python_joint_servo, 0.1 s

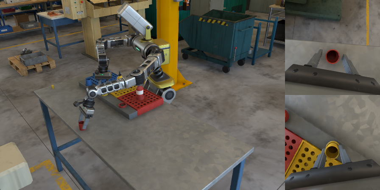R joints 94 -3 -95 78 -90 72 -161, 435 140 84, 12 22 -97, 89 -46 0, 39. L joints 81 44 -85 45 -99 60 13, 650 441 34, 42 7 -91, 17 -99 0, 64. Torso joints 375. Base. Camera 757 1774 904, -31 -82 -47, -93 37 -4
right.servo_j([1.639, -0.053, -1.660, 1.367, -1.572, 1.257, -2.803])
right.gripper.move(0.039)
left.servo_j([1.408, 0.763, -1.482, 0.789, -1.732, 1.045, 0.221])
left.gripper.move(0.064)
torso.move(0.375)
base.move(0.000, 0.000, 0.000)

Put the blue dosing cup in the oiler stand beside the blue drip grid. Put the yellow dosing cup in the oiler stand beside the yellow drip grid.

right.servo_j([1.632, -0.051, -1.667, 1.372, -1.579, 1.250, -2.800])
right.gripper.move(0.033)
